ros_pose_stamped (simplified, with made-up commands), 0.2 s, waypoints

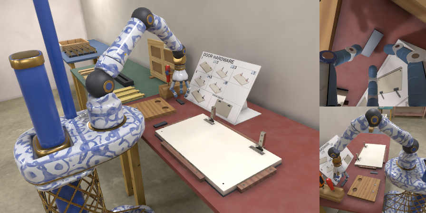R 556 191 54, 0 0 -100, 99 -14 0, 47, tips 0 -31 147, 28 16 147, -27 16 146. Base. Camera -160 -903 610, 42 80 -43, 87 -49 -8
pose: {position: {x: 0.5564, y: 0.1906, z: 0.0544}, orientation: {x: 0.754, y: 0.657, z: 0.001, w: 0.001}}
gripper: {position: 0.0467}
thumb: {thumb_x: 0.0000, thumb_y: -0.0313, thumb_z: 0.1468}
index: {index_x: 0.0275, index_y: 0.0156, index_z: 0.1471}
middle: {middle_x: -0.0268, middle_y: 0.0158, middle_z: 0.1465}
base: {forward: 0.0000, left: 0.0000, turn_left: 0.000}

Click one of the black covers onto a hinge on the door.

pose: {position: {x: 0.5575, y: 0.1909, z: 0.0422}, orientation: {x: 0.754, y: 0.657, z: 0.001, w: 0.001}}
gripper: {position: 0.0472}
thumb: {thumb_x: 0.0000, thumb_y: -0.0311, thumb_z: 0.1470}
index: {index_x: 0.0274, index_y: 0.0159, index_z: 0.1470}
middle: {middle_x: -0.0268, middle_y: 0.0159, middle_z: 0.1464}
base: {forward: -0.0002, left: 0.0001, turn_left: 0.000}
